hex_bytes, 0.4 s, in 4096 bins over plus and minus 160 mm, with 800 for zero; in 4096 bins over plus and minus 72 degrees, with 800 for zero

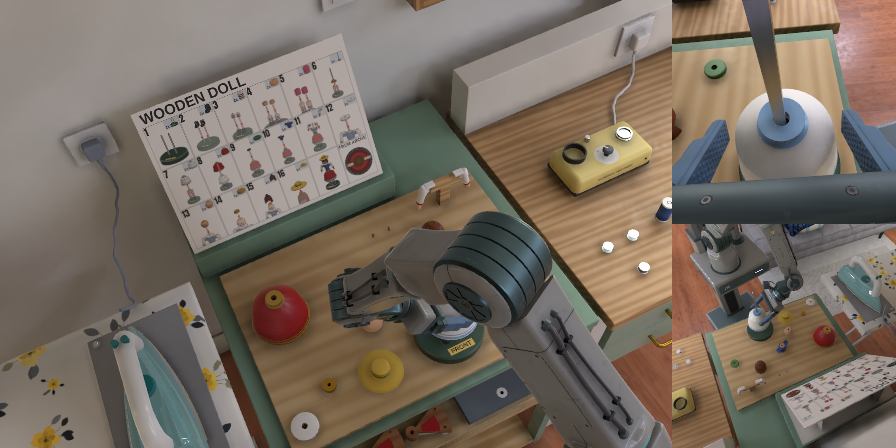R 92 1054 556, 70 64 32, 42 0 -91, 93. Camera 1201, -8 82 56, 100 10 0

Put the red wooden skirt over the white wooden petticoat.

9FD80965B800800800286
